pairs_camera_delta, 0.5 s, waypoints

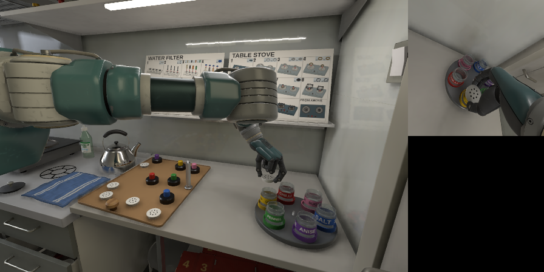R 229 141 705, -1 96 26, 81 16 -57, 42, tips 15 17 124, 24 74 125, 6 74 125, -10 41 58, -22 42 53. Base. Camera 1303, 0 -96 -27

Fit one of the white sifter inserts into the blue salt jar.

position x=+94 y=+22 z=-81 rotation rx=-0.2 ry=+13.5 rz=+3.2 grip=-15 thumb thumb_x=+0 thumb_y=+7 thumb_z=-1 index index_x=-1 index_y=-4 index_z=-1 middle middle_x=+0 middle_y=-4 middle_z=-1 ring ring_x=+1 ring_y=+0 ring_z=+1 little little_x=+1 little_y=+0 little_z=+0
